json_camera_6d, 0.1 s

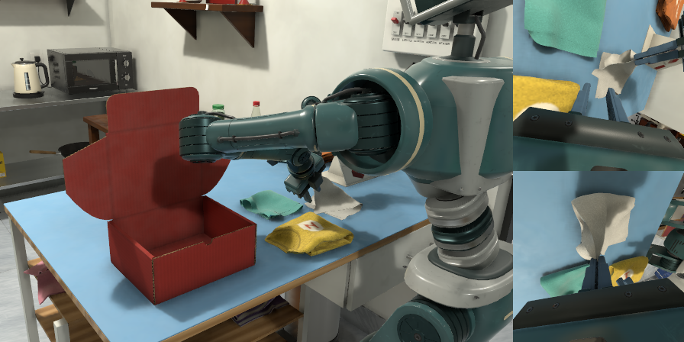R 180 14 1414, 6 99 -13, 77 -12 -63, 2. L 152 60 1293, 28 53 80, 62 -74 26, 30. Base. Camera 570, 3 -94 -33
{"right": {"position": [0.180, 0.014, 1.414], "rotation": [0.640, 0.060, 0.766, 0.767, -0.124, -0.630], "gripper": 0.002}, "left": {"position": [0.152, 0.060, 1.293], "rotation": [-0.729, -0.423, 0.538, 0.622, -0.737, 0.264], "gripper": 0.030}, "base": [0.000, 0.000, 0.000]}

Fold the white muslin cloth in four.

{"right": {"position": [0.186, 0.004, 1.415], "rotation": [0.642, 0.090, 0.761, 0.766, -0.104, -0.634], "gripper": 0.000}, "left": {"position": [0.159, 0.061, 1.293], "rotation": [-0.723, -0.466, 0.511, 0.655, -0.697, 0.291], "gripper": 0.030}, "base": [0.000, 0.000, 0.000]}
